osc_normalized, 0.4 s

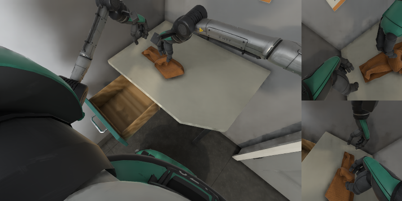R 521 228 852, 0 1 -100, 55 83 0, 33, tips 15 23 124, 21 71 125, 4 71 125, -13 72 122, -28 73 110. L 572 385 852, 0 0 -100, -98 20 0, 40, tips 15 -19 124, 21 -74 125, 4 -75 125, -12 -75 121, -28 -77 110. Base. Camera 121 37 1261, 38 29 -88, 50 -87 -7

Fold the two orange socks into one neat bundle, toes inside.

[-0.107, -0.501, 0.117, -0.003, -0.003, -0.196, 0.31, 0.000, 0.000, 0.000, 0.000, 0.000, 0.000, 0.000, 0.000, 0.000, 0.000, 0.000, 0.000, 0.000, 0.000, 0.000, 0.000, 0.000, 0.000, 0.000, 0.000, 0.000, 0.17, 0.000, 0.000, 0.000, 0.000, 0.000, 0.000, 0.000, 0.000, 0.000, 0.000, 0.000, 0.000, 0.000, 0.000, 0.000, 0.000, 0.000, 0.000]
